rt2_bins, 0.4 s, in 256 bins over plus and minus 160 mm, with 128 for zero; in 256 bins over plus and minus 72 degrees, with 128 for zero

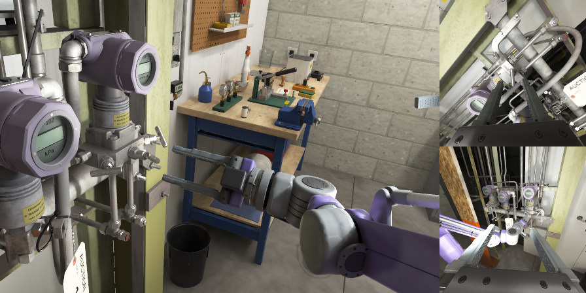R 249 -75 1368, 29 94 -20, 94 -32 -15, 80. L 452 268 1203, 68 73 1, -45 43 -78, 42. Camera -60 426 1495, 82 -39 -42, -38 -92 10

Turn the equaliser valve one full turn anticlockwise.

0 128 128 128 128 128 128 0 130 129 128 128 128 128 121
